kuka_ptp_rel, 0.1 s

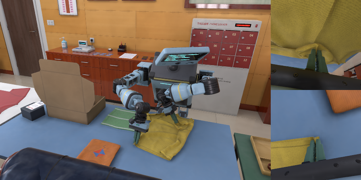R joints 127 20 -96 75 72 -76 67, 691 -117 780, 37 -6 -93, -15 -99 1, 4. L joints 144 6 -110 110 100 -101 -1, 418 84 799, 10 53 -84, -99 17 -1, 4. Torso joints 256. Base. Camera 1572 163 1536, -87 -28 -41, -32 95 1

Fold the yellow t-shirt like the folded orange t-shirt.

R: PTP_REL {A1 -0.06, A2 -0.02, A3 -0.03, A4 0.00, A5 -0.03, A6 0.03, A7 0.03}
R: GRIP(4.8)
L: PTP_REL {A1 -0.41, A2 -0.30, A3 -0.08, A4 -0.24, A5 -0.25, A6 -0.33, A7 0.17}
L: GRIP(5.7)
